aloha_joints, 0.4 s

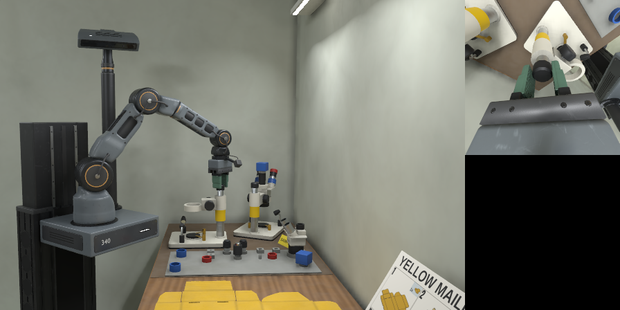R joints -64 30 91 0 60 64, 278 443 1039, 0 0 -100, 0 -100 0, 32. Torso joints 546. Base. Camera 1277 -910 1306, -57 82 -9, 82 57 1
[-1.114, 0.515, 1.584, -0.004, 1.043, 1.120, 0.34, 0.546, 0.000, 0.000, 0.000]

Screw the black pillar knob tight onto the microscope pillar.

[-1.109, 0.517, 1.586, 0.007, 1.036, 2.025, 0.01, 0.546, 0.000, 0.000, 0.000]
